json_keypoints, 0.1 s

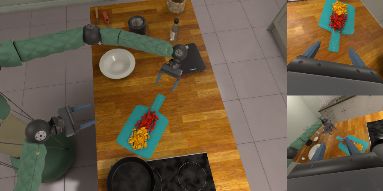R 683 231 365, 54 75 -38, 75 -63 -19, 63. L 881 613 98, -5 -74 -67, -100 6 0, 91. Camera 1035 34 1240, -19 38 -91, 91 41 -2
{"right": {"points": [617.6, 140.7, 409.9, 651.3, 257.4, 372.6, 713.8, 204.4, 356.8]}, "left": {"points": [887.2, 701.7, 177.9, 825.8, 616.4, 97.8, 936.5, 609.3, 97.3]}}

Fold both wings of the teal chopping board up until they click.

{"right": {"points": [642.0, 179.4, 381.7, 678.4, 290.3, 334.7, 734.2, 241.0, 322.3]}, "left": {"points": [887.1, 698.2, 169.3, 827.7, 612.7, 89.1, 934.5, 605.9, 88.7]}}
